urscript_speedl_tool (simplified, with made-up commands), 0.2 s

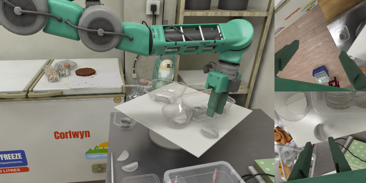R 249 365 606, -13 99 -9, 79 16 60, 39. L -181 226 980, 0 100 0, 76 0 -65, 104. Base. Camera 1424, 1 43 90, 100 -1 0

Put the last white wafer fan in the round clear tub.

right: speedl(in_tool([-0.018, 0.001, 0.060, 0.00, -0.05, -0.20]), a=5)
right: rq_move(160)
left: speedl(in_tool([0.000, 0.000, 0.000, 0.00, 0.00, 0.00]), a=5)
left: rq_move(0)
set_base([0.000, 0.000, 0.00])
